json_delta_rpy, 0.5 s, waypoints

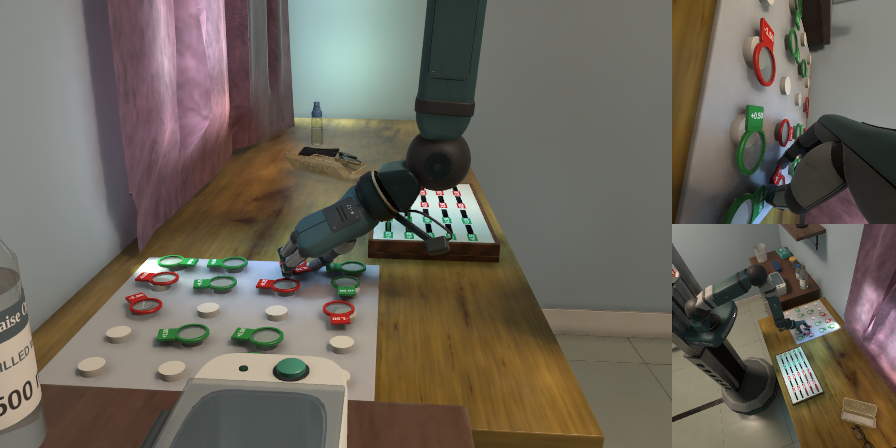R 570 220 20, 63 -26 -73, 39 92 1, 13, tips 15 27 124, 15 67 126, 7 43 74. Base. Camera 85 833 354, 54 -77 -33, -82 -58 0

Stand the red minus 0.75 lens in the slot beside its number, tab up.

{"arm": {"position": {"x": 0.1, "y": 0.0, "z": -0.7}, "rotation": {"roll": 1.0, "pitch": -1.3, "yaw": 0.0}, "grip": 0.00, "thumb": {"thumb_x": 0.8, "thumb_y": 8.5, "thumb_z": -1.7}, "index": {"index_x": 0.8, "index_y": -11.2, "index_z": -2.5}, "middle": {"middle_x": 0.0, "middle_y": 0.0, "middle_z": -3.0}}}
